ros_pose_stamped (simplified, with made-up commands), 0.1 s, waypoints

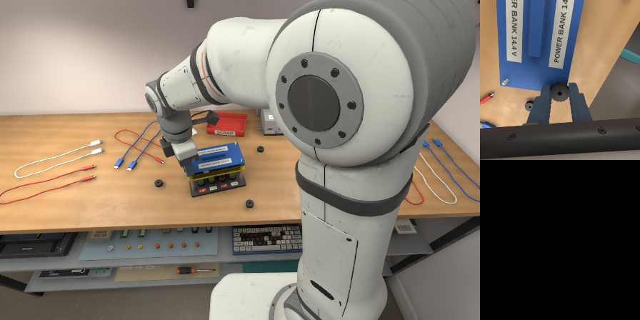R 393 287 118, 1 0 -100, -88 -47 -1, 23. Base. Camera 2 149 582, 67 -1 -74, -1 -100 0
pose: {position: {x: 0.3932, y: 0.2871, z: 0.1182}, orientation: {x: -0.857, y: 0.515, z: -0.001, w: 0.003}}
gripper: {position: 0.0227}
base: {forward: 0.0000, left: 0.0000, turn_left: 0.000}

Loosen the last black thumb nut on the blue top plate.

pose: {position: {x: 0.3932, y: 0.2869, z: 0.1181}, orientation: {x: -0.999, y: 0.047, z: -0.002, w: 0.003}}
gripper: {position: 0.0186}
base: {forward: -0.0008, left: 0.0000, turn_left: 0.000}
